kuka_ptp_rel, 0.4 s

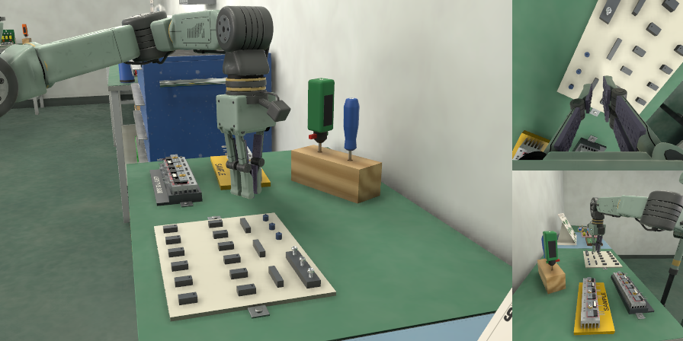R joints -39 99 83 112 78 89 -14, 658 -155 853, -1 -7 -100, -86 -51 4, 16. Torso joints 596. Base. Camera 499 -941 1130, 20 93 -30, 98 -22 -1

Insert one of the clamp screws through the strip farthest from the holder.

PTP_REL {A1 16.03, A2 0.11, A3 3.12, A4 -14.37, A5 1.98, A6 2.61, A7 20.09}
